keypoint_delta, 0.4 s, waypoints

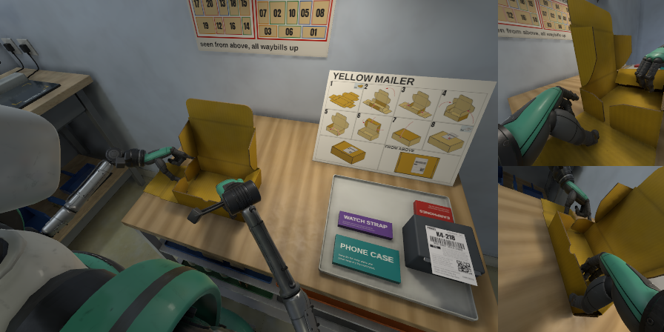R -109 574 366, -1 100 4, -40 -5 91, 38, tips 17 20 124, 21 73 125, 4 73 125, -12 76 122, -27 73 109. L -285 586 539, 64 74 -23, -69 41 -60, 49, tips 26 -11 125, 15 -106 124, 6 -44 74, -10 -40 66, -21 -39 59. Base. Camera 1392, -7 73 68, 100 9 0

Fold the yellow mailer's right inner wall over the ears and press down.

R501503504501499495497500503t498500500i500501500m500501500r500500500l499499500 L499516502480515490516491517t469526493i500501500m500501500r500500500l500500499 B500500500
